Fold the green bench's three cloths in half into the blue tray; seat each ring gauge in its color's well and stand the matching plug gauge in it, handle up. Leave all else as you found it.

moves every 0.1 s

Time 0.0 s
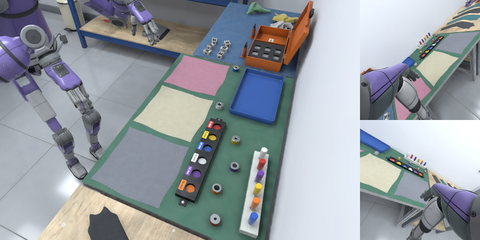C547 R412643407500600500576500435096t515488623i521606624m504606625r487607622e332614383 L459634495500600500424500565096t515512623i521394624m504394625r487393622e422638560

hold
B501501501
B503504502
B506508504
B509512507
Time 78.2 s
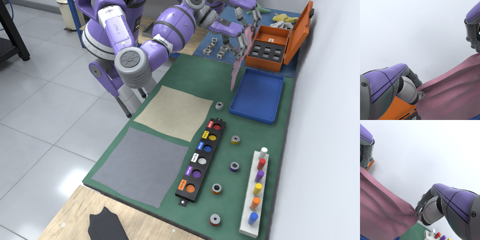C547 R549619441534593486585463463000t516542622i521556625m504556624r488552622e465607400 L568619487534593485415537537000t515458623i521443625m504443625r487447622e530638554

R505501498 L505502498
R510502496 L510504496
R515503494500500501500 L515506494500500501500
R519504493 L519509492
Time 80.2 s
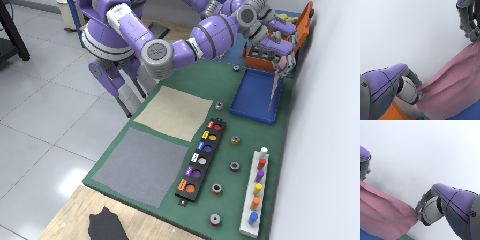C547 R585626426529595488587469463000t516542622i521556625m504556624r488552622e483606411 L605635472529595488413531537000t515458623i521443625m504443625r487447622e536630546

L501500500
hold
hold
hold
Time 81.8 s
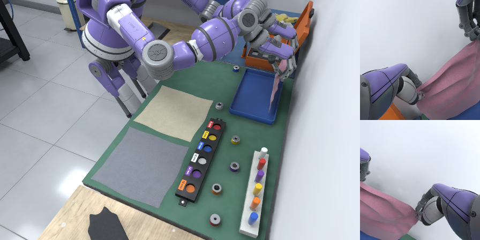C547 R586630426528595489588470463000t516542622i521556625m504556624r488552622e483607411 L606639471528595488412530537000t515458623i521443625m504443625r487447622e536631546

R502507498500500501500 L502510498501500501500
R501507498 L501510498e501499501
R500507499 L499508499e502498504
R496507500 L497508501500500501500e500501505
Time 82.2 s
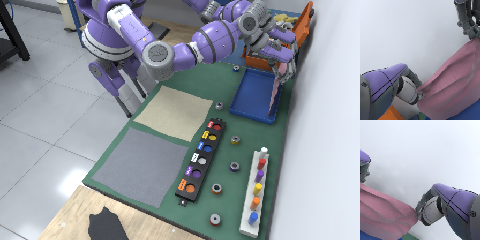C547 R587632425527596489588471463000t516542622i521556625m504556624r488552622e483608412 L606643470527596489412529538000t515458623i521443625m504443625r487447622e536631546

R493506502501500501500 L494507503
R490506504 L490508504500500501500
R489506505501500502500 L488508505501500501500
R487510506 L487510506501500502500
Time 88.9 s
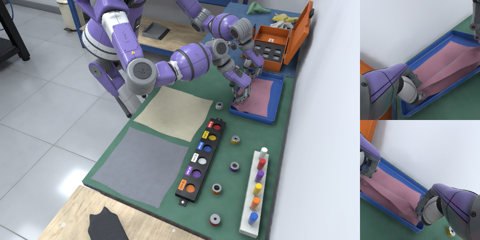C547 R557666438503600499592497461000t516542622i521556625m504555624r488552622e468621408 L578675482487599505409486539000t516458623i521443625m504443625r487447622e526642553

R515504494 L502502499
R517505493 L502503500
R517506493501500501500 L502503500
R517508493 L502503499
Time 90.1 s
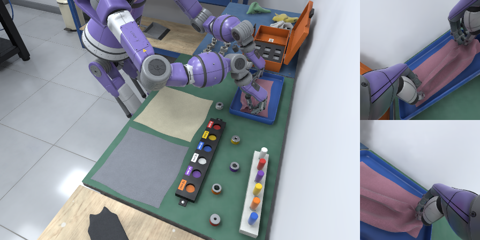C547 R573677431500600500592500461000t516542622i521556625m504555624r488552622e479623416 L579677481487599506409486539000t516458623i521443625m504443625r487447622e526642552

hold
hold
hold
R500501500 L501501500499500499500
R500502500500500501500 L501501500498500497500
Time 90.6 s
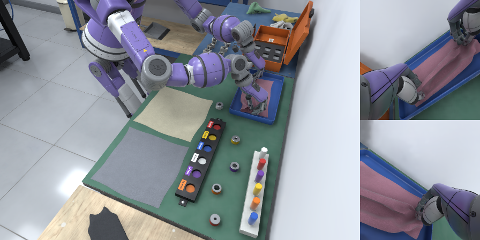C547 R573677431500600500592500461000t516542622i521556625m504556624r488552622e479623416 L579677481488599505409487539000t516458623i521443625m504443625r487447622e526642552

R501503500 L500502500498500496500
R501503499500500501500 L499502500499500496500
R501503499 L500502499499500497500
R501503500501500501500 L500502500499500497500
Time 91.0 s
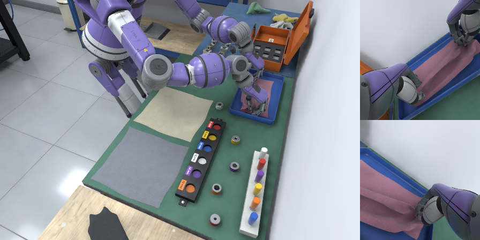C547 R574678431499600500592501461000t516542622i521556625m504556624r488552622e480623417 L580678481493600503408493539000t516458623i521443625m504443625r487447622e524644554

L500502500499500498500
hold
hold
L500502500500500499500
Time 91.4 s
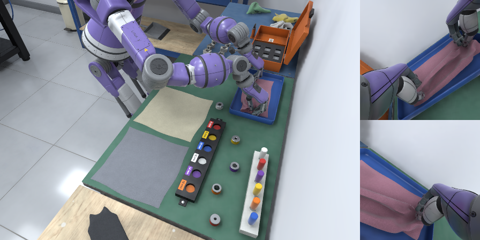C547 R574678431499600501592502461000t516542622i521556625m504556624r488552622e480623417 L580678481495600502408495539000t516458623i521443625m504443624r487447622e524644555

Rt500502500i500497499m501500500r500502500 L500502500499500498500t500498499i500503499m500501500r500498500
R500502499t500496501i500501500m500502500r500505500 L501502500t500504500i500499500m500498500r500495500
R501502499t499491502i500504501m500505501r500508500 L503502499t499508502i500497501m500496501r500492500
R502502499t499490502i500506501m499506501r500508500 Lt499510502i500494501m500494501r500492500
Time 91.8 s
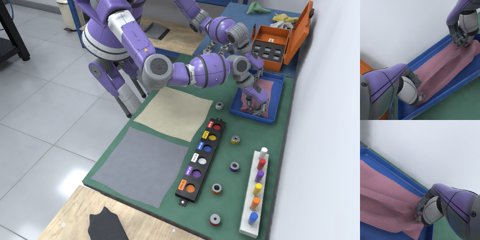C547 R574678431498600501592502461004t515539623i521557625m504558625r488557622e480623417 L580678481497600501408497539002t515461623i521443624m504443624r487443622e523645555

R503501499t499492502m500504501r500505500 L503501499t500510502m499494502r500495500
Rt500491501i500506500m500503500r500504500 L503502499500500500500t500512501i500491501m499492502r500496500
R502501499499500499500r500502500 L503502499r500499500
R502501499t500491500i500504500m500503500r500503500 L502502499t500512500i499491500m500490501r500496500
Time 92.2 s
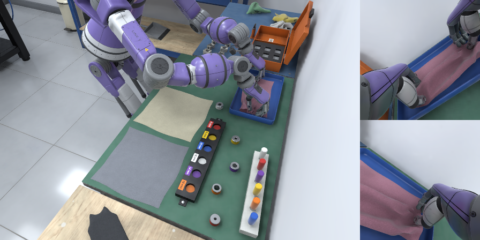C547 R575679430499600501592501461018t515530624i521564625m504563625r488563622e481623418 L581678480497600501408497539016t515469624i521437625m504438625r487437622e524644554

R502501499i500502500m500503500 L502502499500500500500t500511501r500497500
R502501499t500492500i500502500m500504500r500504500 L502502499t500512501i500491500m500490501r500495500
R503501499t500493500i500503500m500504500r500504500 L503502499t500511500i500492500m500489501r500495500
R503501499t500494500i500503500 L503502499500500499500i500493500
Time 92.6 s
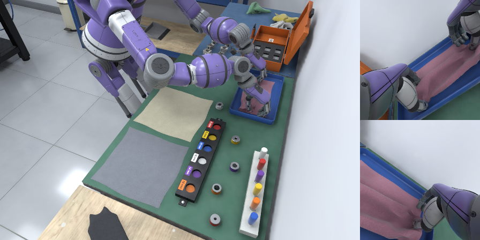C547 R575679430499600500592501461027t515524624i521566625m504566625r488567622e481623418 L582678480498600501408498539035t515480625i520429625m504431625r487432622e524644554

R503501499t500494500i500504500m500504500r500504500 L503502499t501500500i500494500m500491501r500496500
R502501499t500495501i500504500 L502502499t500496500m500495501r500499500
R502501499t500495501i500505500m500504500r500504500e502497499 L503502499t501491499i500502500m500501500r500501500
R503501499i500505500r500502500 L503502498t500499500i501501500m500501500r500497500
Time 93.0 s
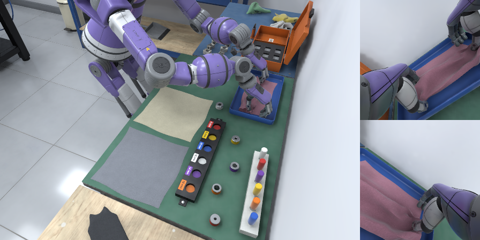C547 R576679430499600500592501461036t515519624i521570625m504570625r488571622e482622419 L583678480499600501408499539043t515481624i520423625m504424625r487428622e524644554

R503501499t501495500i500504500m500504500r500503500 L503502498i501499501m500498501r500497500
R502501499t500497500 L503502499500500500500m500497501r500496500
R502501499500500499500t501497500i500502500m500503500r500503500 L503502499t500504500m500496501r500496500
R502501499 L503502499500500500500t500504500i500498500r500496500
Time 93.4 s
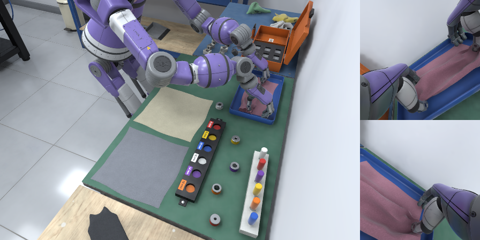C547 R577679429499600500592501461044t515516624i521574625m504574625r488574622e483621419 L584678479500600500408499539041t515481624i521424626m504425625r487425622e525643553

R502501499t500497500i500503500m500503500r500504500 L503502499r500497500
R503501499r500503500 L503502499t500504501i500495500m500495501r500496500
R503501499 L503502499500500500500t500503500m500494501
Rt501500500 Li500495500m500494501
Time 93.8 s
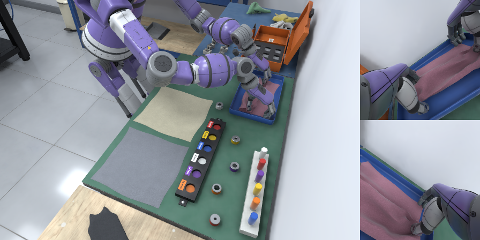C547 R578679429500600500592501461050t515512624i521577625m504577625r488578622e483621419 L586678478500600500408500539050t515486625i521420625m504421625r487420622e525643552

Rt500502500r500498500
Rt500507500i500497500m500499500r500494500 Lm500496501
Rt500512499i500495500m500497500
Rt501513499i500494500
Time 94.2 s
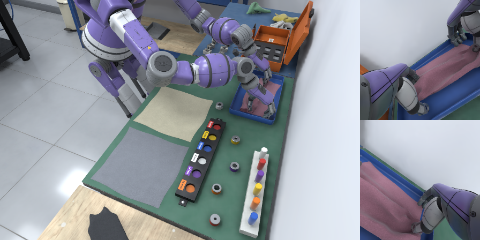C547 R578679429500600500592500461043t515518624i521575625m504576625r488574622e483621419 L586678478500600500408500539053t515486624i521418625m504419625r487419622e525643552

Rt501511498i500494499m500496499r500497500 Li499500500
Rt500508499i500494499m500495499r500495500 Li500501500m500498501
Rt500505499 Li500501500
R500499500t500499500i500501500m500499500r500501500 L500501501i500501500
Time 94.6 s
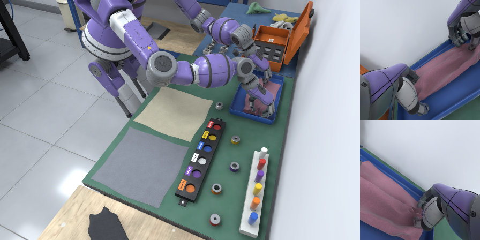C547 R578679429500600500592500461025t516529623i521568624m504571624r488569622e483621419 L586678478501600500408501539053t515487624i521418625m504419625r487419622e525643552

R500497500500500499500t500493501i500505501m500503501r500505500 L500499501i500501500
R500495500499500499500t499486502i500511501m500508501r500510500 L501496502499500500500m500499500
R499492500499500498500t499492502i500505501m500504501r500505500 L501493502499500499500i500501500
R498490502499500498500t500491500i500507500m500506500r500506500 L501490503499500498500m500501500
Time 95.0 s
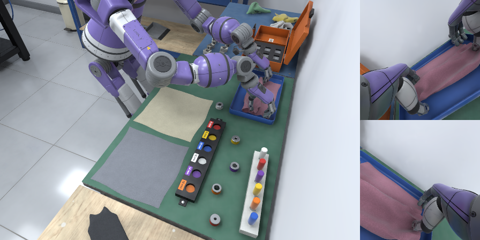C547 R578677429501600500592499461041t515520624i521575625m504576625r488576622e482621418 L586677479501600499408501539053t515487624i521419625m504417626r487419622e525643553

R496489502499500498500t500497500i500502500m500502500r500502500 L500488502499500498500m500502500e503497505
R493488503t500496500i500504500m500503500r500504500 L499489502e503497505
R490488504500500499500 L499488501500500498500e503498503
R488488505499500498500 L499487501
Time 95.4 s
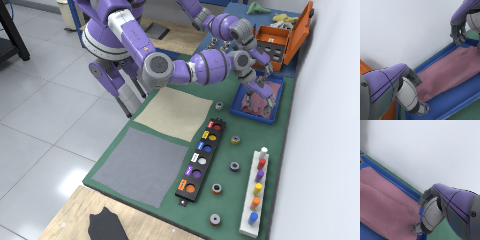C547 R576672430504600498592496461051t515514624i521580625m504580625r487580622e480620416 L586672480504600498408504539052t515487624i521419625m504419626r487419622e526642555

R488488505m500501500 L498487501499500498500
R489489505 L498488501
R490491504500500499500 L498491501
R493493503 L499493500500500499500
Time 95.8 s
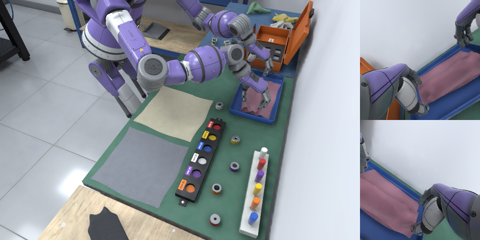C547 R571667432506600497592493461052t515513624i521580625m504580625r487581622e476620412 L585667480506600497408506539052t515487624i521419625m504419626r487419622e527642556

R496496501 L500496500
R499498501
hold
hold
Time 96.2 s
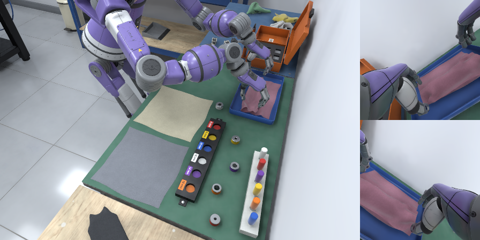C547 R570666432507600497592493461052t515513624i521580625m504580625r487581622e475620412 L585666480506600497408507539052t515487624i521419625m504419626r487419622e527642556

R497505502500500501500t500501500i500499500r500498500 L500505500500500501500r500502500
R494510504t500506500i500497500m500499500r500496500 L501511501t500495500i500503500m500502499r500503500
R493513505501500502500t500502500i500498500m500498500r500498500 L502514501501500502500t500498500i500502500m500503500r500502500
R493512504t500502500m500499500r500496500 L503513501t500498500m500501500r500503500
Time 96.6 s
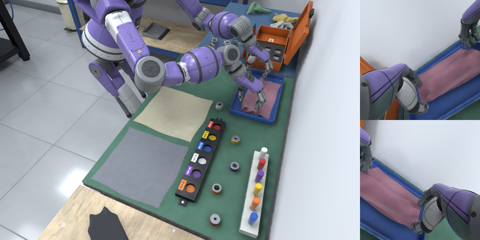C547 R568670434505600498592495460047t515516625i521578625m504579625r488578622e474621412 L586670481504600498408505539047t515484624i521421625m504422625r487422622e526642556

R493512504t501506499i500496500m500497500 L503512501500500501500t500494500i500504500m500503500r500503500
R493512504500500501500t500502500i500497500m500496500r500498500 L502513501500500501500t500501500i500501500m500501500
R496510503t500503500m500498500e499500500 L501510501t500496500i500503500m500502500
R499508501t500499500m500498500 L500507500t500501500m500502500
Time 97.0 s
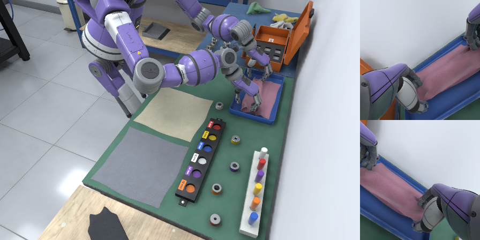C547 R566674435504600498592496461041t515520624i521576625m504576625r488576622e473623413 L587674481503600498408504539043t515481624i521424625m504423625r487424622e526643556

R500506499t500499500 L500506500t500497500i500502500m500501500r500504500
R499507500 L500507500t500501500m500501500r501500500
R500507500 L500506500r500499500
R500507500 L500505500t500501500
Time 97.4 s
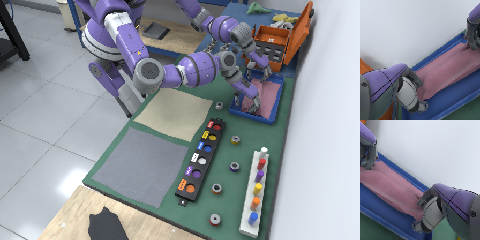C547 R566677435504600498592496460041t515519624i521576625m504575625r488576622e473624413 L587677481503600498408504539042t515482624i521425625m504425625r488425622e525643556

R500506500 L500505500
R500506501 L500505500
L500503500
R500502500 Li500499500
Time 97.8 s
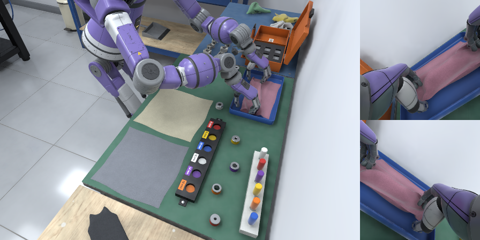C547 R566679435504600498592496461042t515519624i521576625m504575625r488576622e473625414 L587678481504600498408504539042t515482624i521425625m504425625r487424622e524644556

L500502500
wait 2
R499501500t500502500i500499500r500495500 L499502501t500498500i500501500r500505500
R498501500501500501500t500506500i500496500m500498500r500494500 L498502501501500501500t500494500i500503500m500501500r500506500
R498501501t501511498i500494499m500497499 L498502501t500496500i500504500m500504500r500503500
R498501501t500507499r500497500 L498502501t500497500i500503500m500502500r500502500
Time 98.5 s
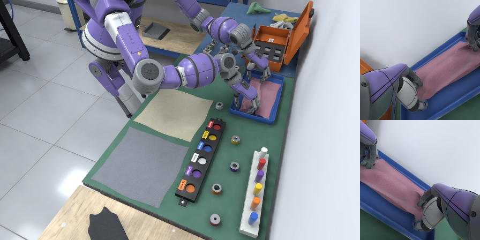C547 R565679435503600499592497460033t515524624i521572625m504573625r488570622e472624413 L586678481503600499408504539036t515478624i521427625m504426625r487429622e524644556

R498501501t500508498i500495499m500496499r500497500 L497502502t500493499i500505499m500503500r500503500
R498500501t500506499i500496500 L497502502t501489498i500507499m500503500
R498500501i500496500m500497500r500498500 L497502502m500504500r500503500
R498500501t500504500i500497500m500497501r500498500 L498501501500500502500t501493498i500505499m500503499r500503500
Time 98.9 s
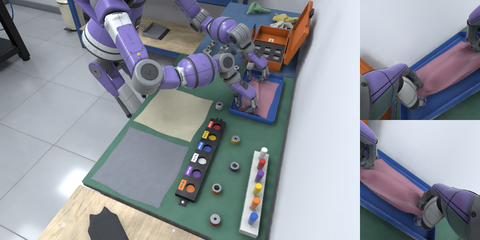C547 R564679436503600499592497461021t516532622i521567625m504569624r488567622e472625413 L585678481503600499408504539022t516468623i521433625m504431625r487432622e524644556

R498501500500500501500t500503500i500497500m500497501r500497500 L498501501t500495499i500505499m500503500r500504500
R498501501t500503499i500497499m500497500r500497500 L497501501
R498501501t500504499i500496499m500496499r500496500 L497501501m500502500
R498501501m500497500 L498501501501500500500t500497500i500503500m500503500r500502500
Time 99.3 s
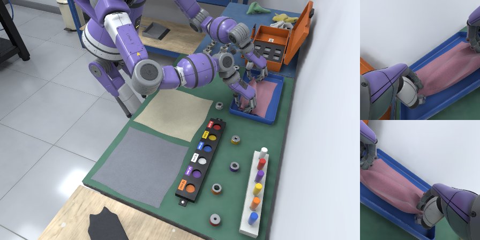C547 R563679436502600499592498461014t516536622i521563624m504566624r488564622e472625413 L584678482502600498408502539015t516465622i521437624m504433624r487436622e524644557

R498501501 L498501501
R498500501i500498500r500498500 L498501501i500503500r500502500
Rt500502500m500499500 L498501501500500501500t500496499i500503500m500503500r500502500
Rr500498500 Li500503500r500502500
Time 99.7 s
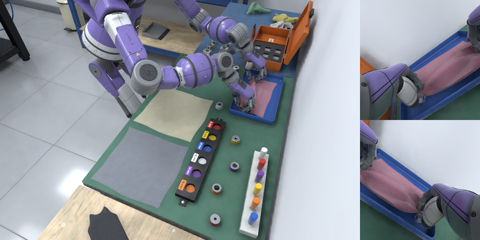C547 R562679437502600499592498461008t516538621i521560624m504563624r488561622e471625413 L583678482502600499408502539011t516463622i521439624m504436624r487438622e523645557

Rt500502500i500498500m500498500 L500501500t500496499i500503499m500503500r500502500
Li500504499r500502500
Rt500502500m500498500r500499500 Lt500496499r500502500
Ri499498500r500498500 Lm500502499
R500501500t500502500m500498500 Lr500501500
Ri500498500r500498500 Lr500501500
Rt500503499i500498499m500498500 Li500502500m500502500
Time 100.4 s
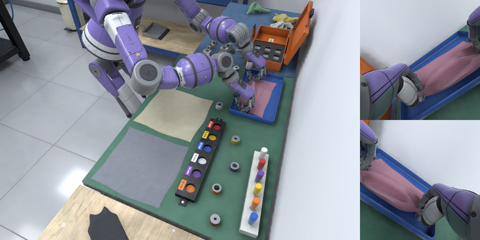C547 R562679437502600499592498461003t516541622i521558624m504560624r488557622e471625413 L583678482501600499408502539006t516461622i521441624m504439624r487442622e523645557

Rt500501500i500499500r500498500
Rt499498501i500500501m500500501 Lt500497499i500503499
Rt499497501i500501501 Lt500498500r500501500
Rt499497501r500499500 Lt500499500i500501500
Rr500499500 Lt500500501
Rt500498501 Lt500501501i500500501
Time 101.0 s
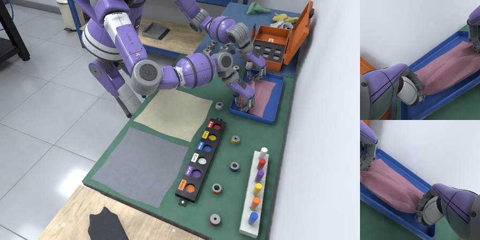C547 R562679437502600499592498461006t515537623i521558625m504559624r488555622e471625413 L583678482501600499408502539005t516460622i521442624m504440624r487443622e523645557

Rt500498501i500501501 Lt499502501m500500501r500501500
Lt499502501
Rr500499500 Li500499500r500502500
Rm500500501 Lt500502500m500501500
Lt500501500
Rr500499500 Lt500501500
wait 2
Rr500501500 Lt500496499i500502500m500502500
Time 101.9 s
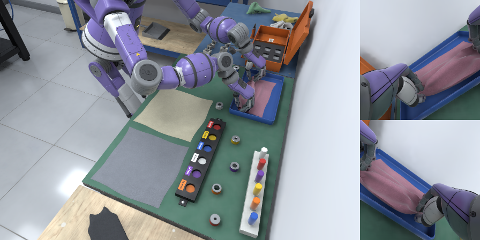C547 R562679437502600499592498461008t515535624i521558625m504559625r488553622e471625413 L583678482501600499408502539008t515464624i521442625m504440625r487445622e523645557

Ri501500500m500499500r500505500 Lt500494499i500503500
Lt501491497i500505499m500503499
Rt500501500i500499500r500502500
Rt500502499r500496500 Lt501493497i500504498m500503499r500501500
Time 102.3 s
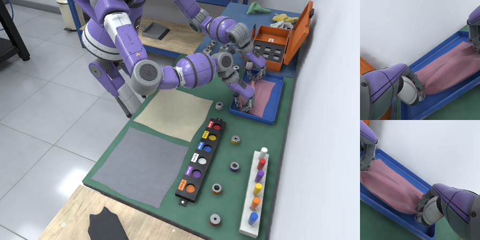C547 R562679437502600499592498461006t515536624i521557625m504558625r488557622e471625413 L583678482501600499408502539002t516460623i521443625m504442625r487445622e523645557

Rt501507498i499497499m500499500 Lt500494498
Rt501510497i500495498m500498499
Rt501509497i500495498
Rr500499500
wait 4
